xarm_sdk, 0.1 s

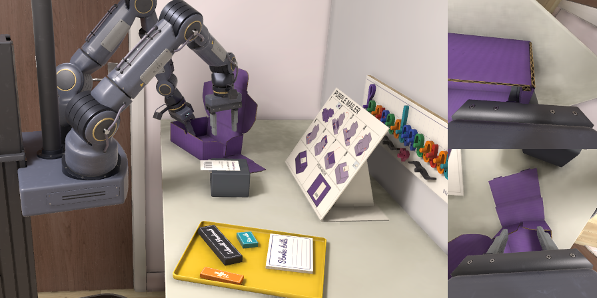R 515 -1 965, 8 1 -100, -99 -6 -8, 62. L 487 252 870, 45 9 -89, -19 98 0, 9. Base. Camera -141 -1544 1518, 37 86 -35, 93 -38 4
right.set_servo_cartesian([515.5, -0.5, 964.7, -175.4, 0.5, -86.2])
right.set_gripper_position(478)
left.set_servo_cartesian([486.6, 252.4, 869.8, 179.7, 27.0, -169.0])
left.set_gripper_position(70)
base.move(0.0, 0.0, 0.0)

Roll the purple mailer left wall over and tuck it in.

right.set_servo_cartesian([521.5, -23.1, 964.4, -176.0, 0.5, -96.1])
right.set_gripper_position(169)
left.set_servo_cartesian([488.7, 251.0, 861.9, 180.1, 28.3, -168.4])
left.set_gripper_position(47)
base.move(0.1, -0.1, 0.0)
